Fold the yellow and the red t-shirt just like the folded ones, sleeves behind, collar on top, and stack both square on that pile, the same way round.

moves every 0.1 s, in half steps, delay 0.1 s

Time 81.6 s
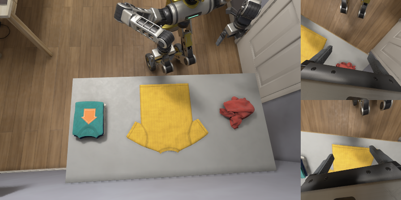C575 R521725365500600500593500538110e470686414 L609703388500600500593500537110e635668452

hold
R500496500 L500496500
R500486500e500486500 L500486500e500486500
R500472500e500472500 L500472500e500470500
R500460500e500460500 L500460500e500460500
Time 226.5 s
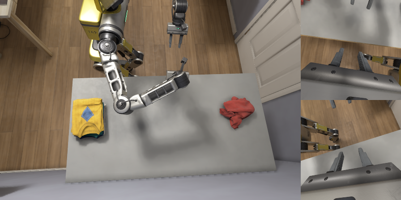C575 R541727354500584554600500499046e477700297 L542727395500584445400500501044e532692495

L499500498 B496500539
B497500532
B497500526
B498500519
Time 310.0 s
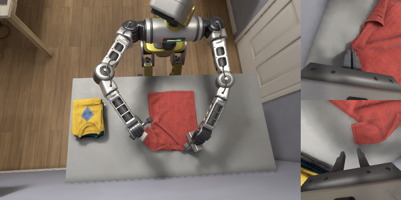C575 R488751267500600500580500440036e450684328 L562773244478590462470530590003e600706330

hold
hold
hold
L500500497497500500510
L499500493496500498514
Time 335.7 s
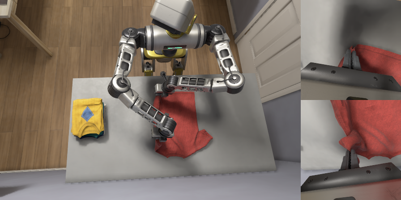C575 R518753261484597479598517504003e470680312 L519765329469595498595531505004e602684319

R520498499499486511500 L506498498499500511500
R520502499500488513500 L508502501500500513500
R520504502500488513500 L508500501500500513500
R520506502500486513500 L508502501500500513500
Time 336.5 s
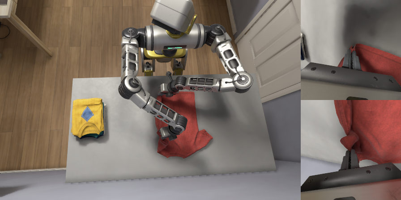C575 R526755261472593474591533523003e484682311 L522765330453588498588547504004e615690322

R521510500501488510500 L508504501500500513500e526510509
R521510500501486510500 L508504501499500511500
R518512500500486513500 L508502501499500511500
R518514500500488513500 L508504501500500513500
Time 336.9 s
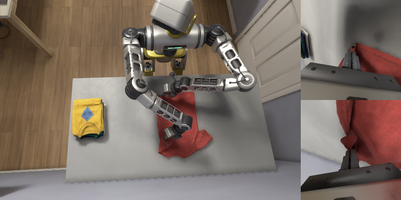C575 R531757261467590472586541531003e491684312 L524766330445584497584555504004e621692324

R520516502500488513500 L508506501500500513500
R523520502502488512500 L508508501499500511500
R523524502503488513500 L508510501499500511500
R520530502502488514500 L509512498500500513500
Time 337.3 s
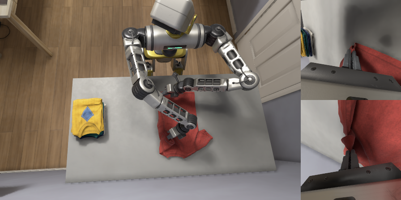C575 R535761261462587470579548539003e499688313 L525767330438579497578562504004e627697327

R518532503502488514500 L510512499500500513500
R517530501502490512500e532538507 L508512501499500511500
R515528503502492509500e522542505 L507510502498500510500
R511524501501492507500 L506508500499500508500
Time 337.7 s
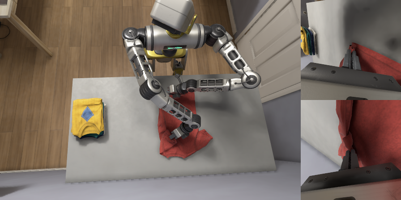C575 R539767262456584468571554545003e505696314 L527770330432573497573568504004e632702330

R508516501500494506500 L503506500
Re507516502
R503502500
hold
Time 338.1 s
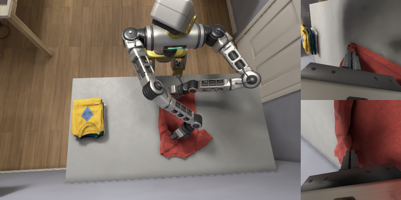C575 R540770262454583467567556548003e507699315 L528771330430571497571570504004e633703331

R500500500
hold
hold
R500500500501500502500
hold
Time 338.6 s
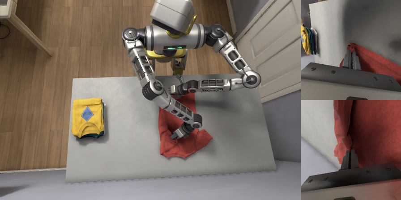C575 R540770262454582467567557548003e507699315 L528771330430571497571570504004e633703331

hold
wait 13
R506500500
R513502503
R517502504 L500502500500500503500
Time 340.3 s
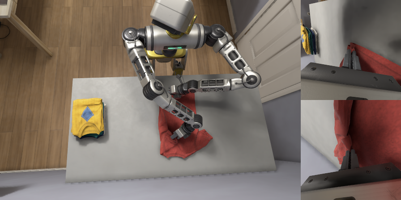C575 R541770262454582467567557548003e509700316 L528771330430571497571570504004e633703331

R514502504501500502500
R508502504
R504502502
hold
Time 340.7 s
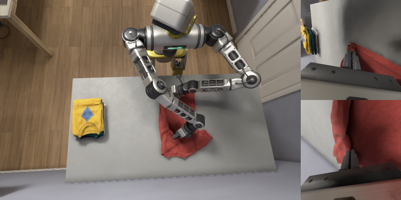C575 R544770263453582468567557548003e511701317 L528771330429570497570571504004e633704331

hold
hold
R500498500500500500510 L499500498499500498510
R500498500500500500511 L497500500499502498512
hold
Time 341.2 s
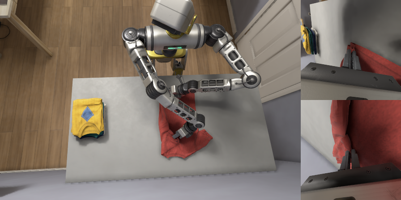C575 R544770263454582468567557548014e511701317 L528771330429571496571571503015e633704331

R499500498499500498508 L500500500500500500508
hold
R502498499 L503498500
R510496502 L508496501
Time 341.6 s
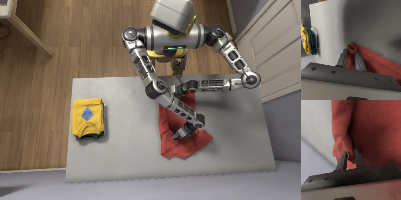C575 R544770263454583467567556548022e511701316 L528771330430571497571571503024e633704331

R521494506 L518494500
R535492510 L531490503
R540486511500500500503 L538486502502500499503
R536480512500502497500 L540482501502500496500e517444514
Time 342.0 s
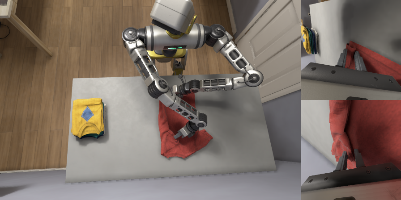C575 R549769264454583467567556548022e517702320 L533770330430571497571571503024e637699334

R526476512501506492505e505498503 L537476500501500492504e510440512
R520470512501508486500 L533472501501500486500e512450514
R515468508503512485500 L528470502501500483500e509460514
R511468507501512486500 L521468503500502484500e503460510
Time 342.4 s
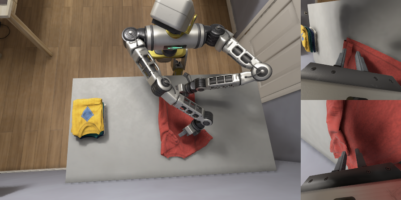C575 R555763267459586470573551545027e517700319 L540764330435576497576565504029e640688337

R508468506503510487503 L515470503501502486500
R504474505502506490500 L508476501501500489500
R501482502500504494500 L503482500499500493500
R501492502500502497500 L502490499
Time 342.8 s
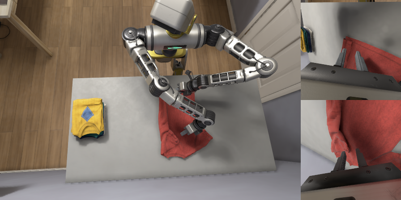C575 R556757268464589474580544541030e514696318 L543758330442582498581558503029e639681338

hold
hold
hold
R494498500500502497500 L513498500502498496500
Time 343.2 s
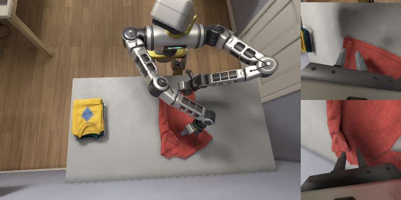C575 R556756268465590474581544540030e514695318 L543758330443582497582557503029e639681338

R490496501502504496500 L530494501502498493503
R484494500502506493500 L549492503502496490500
R481494503504506492503 L567490501503494487500e549506553
R477490504502508490500 L579488501504494483500e556510563
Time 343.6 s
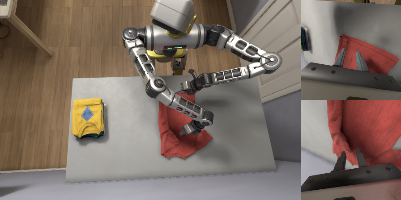C575 R553755268468592476584539538031e508694315 L553756330449586497585552506032e646680345

R475490505504508489500 L585488499505494481500
R477490507504510489500 L585488499505492481500e541510565
R478492505504510489500 L582488499506492479503e536516558
R481494508504510489500 L578490497506492479500e528512549
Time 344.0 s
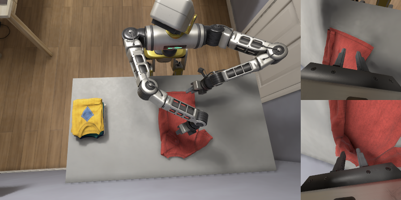C575 R548753269474595480589531533033e499691312 L571753330461592498591539513034e656683359

R485496510505510488500 L573494494503492479500e518502540
R488498513507510489503 L569498492503492479500
R490498516507508489500 L565500487505492481500
R492498528507508489500 L563500476504488483500e509514516
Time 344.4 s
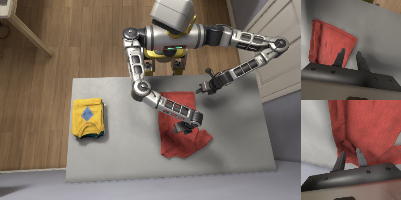C575 R545752272481597486593522528036e491691311 L586752329474597499595525519035e659684367

R492500543507510486500 L562500461503486482500e508512506
R493502560508512488500 L563502447503486482500e498500491
R494502573508510488500 L558502435503486485500e489490478
R494502580508510488500 L555500425503486485500
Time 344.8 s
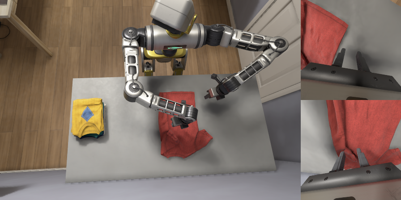C575 R544753284489599492597512522036e481690310 L599753318486599499595514530035e659684366

R494500583510510487500 L548500420501486483500
R494502583510510487500 L538500418501486483500
R499502579508510488500 L528500419501486486500
R505502574506510492500 L515502422501486489500e462486443
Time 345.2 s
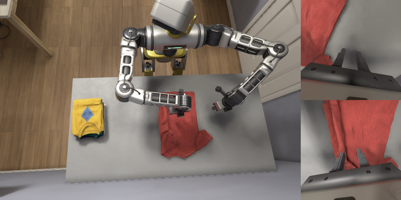C575 R543753301498600498599502515036e472691310 L607753301497600500592502539035e653682355

R511504569505508496500 L504504424499486493500e458486444
R524510569503506497500 L491510421500486497500
R538516570502506499500 L483516418500488500500
R552520568500506500500 L477522417498488501500
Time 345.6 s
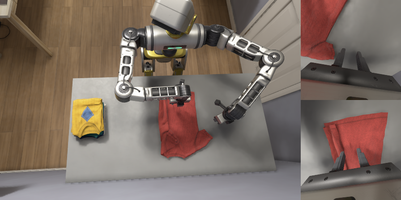C575 R548755316501600500600499509036e476693310 L606755284500600501588499548035e644681342

R558524563500506500500 L474524423497488500500
R562528555500506500500 L473526431497488500500
R563530544 L473528439499490498500
R563532531500504500500 L479534453500492500500
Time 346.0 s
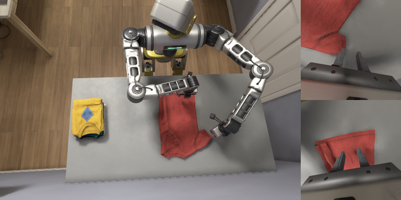C575 R561760328500600500600500505036e491696310 L601760269500600501583499556035e632686331

R558536522 L480536464498494501500
R553540513 L485538473498494501500
R547538510 L487536482499496498500
R535532504 L491530489499498498500
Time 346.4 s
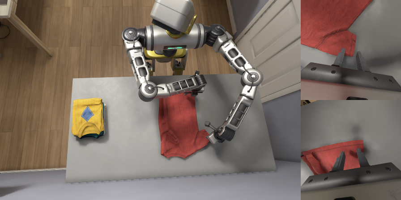C575 R572768332500600500600500504036e503701313 L597768263500600501581500559035e625692326

R525522502 L493520495500498500500
R513512500 L497510497
R506504500
hold
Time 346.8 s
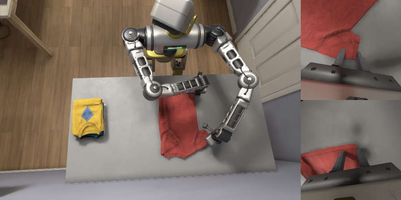C575 R576772332500600500600500504036e507703315 L596771262500600501580499560035e623694325

hold
R498506501 L500508500
R497514500 L499518498497500500500
R497520500 L499522498
R498518501500498500500 L500520500
